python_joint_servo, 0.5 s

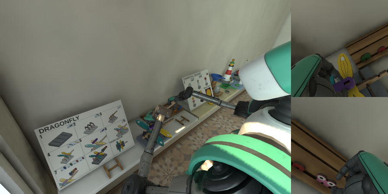R joints 33 47 -33 92 37 -62 28, 570 -299 883, 0 0 -100, 100 -1 0, 5, tips 15 32 125, 16 61 125, 6 44 75, -10 40 66, -21 39 60. L joints 40 19 -52 108 18 -82 61, 480 -34 933, -1 -24 -97, -100 3 1, 7, tips 15 -32 124, 16 -63 125, 7 -45 62, -10 -43 56, -22 -42 51. Torso joints 312. Base. Camera 54 424 1498, 65 -56 -51, -63 -77 4
right.servo_j([0.584, 0.815, -0.575, 1.611, 0.646, -1.085, 0.483])
right.gripper.move(0.005)
right.move_thumb(0.015, 0.032, 0.125)
right.move_index(0.016, 0.061, 0.125)
right.move_middle(0.006, 0.044, 0.075)
right.move_ring(-0.010, 0.040, 0.066)
right.move_little(-0.021, 0.039, 0.060)
left.servo_j([0.694, 0.332, -0.911, 1.878, 0.312, -1.429, 1.068])
left.gripper.move(0.007)
left.move_thumb(0.015, -0.032, 0.124)
left.move_index(0.016, -0.063, 0.125)
left.move_middle(0.007, -0.045, 0.062)
left.move_ring(-0.010, -0.043, 0.056)
left.move_little(-0.022, -0.042, 0.051)
torso.move(0.312)
base.move(0.000, 0.000, 0.000)

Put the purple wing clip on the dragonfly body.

right.gripper.move(0.006)
right.move_index(0.015, 0.062, 0.126)
right.move_middle(0.006, 0.044, 0.074)
left.servo_j([0.674, 0.336, -0.933, 1.864, 0.270, -1.403, 1.080])
left.gripper.move(0.000)
left.move_thumb(0.017, -0.048, 0.119)
left.move_index(0.018, -0.047, 0.120)
left.move_ring(-0.010, -0.044, 0.056)
left.move_little(-0.021, -0.042, 0.051)
